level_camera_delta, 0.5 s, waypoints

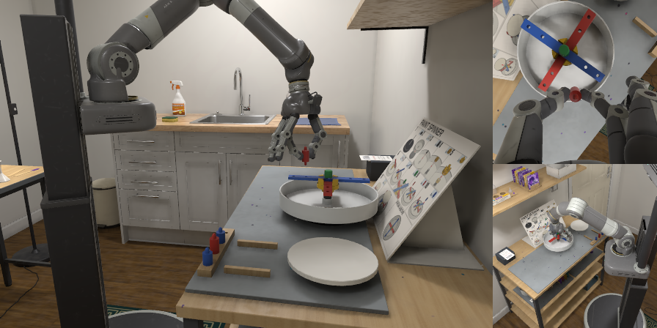R 169 242 1056, 8 97 -24, -94 0 -33, 14, tips 0 -19 175, 30 99 175, 0 18 177, -30 95 176. Base. Camera 416, 0 25 97, 100 2 0

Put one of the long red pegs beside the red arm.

R564507561500512500486t500520491i500500500m500469484r500500500 B501500500
